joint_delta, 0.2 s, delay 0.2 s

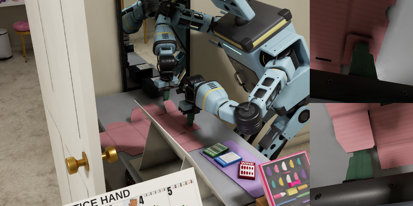R joints 144 20 -131 109 100 -57 -21, 464 -119 43, 2 -7 -100, 99 16 1, 0. L joints 91 35 -73 118 68 -93 -3, 426 100 21, 3 -12 -99, -99 -15 -1, 0. Torso joints 352. Base. Camera 1030 1489 875, -27 -85 -44, -95 32 -3

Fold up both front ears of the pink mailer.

R496481525493513496513501 L495497494493493504497500 B500500500
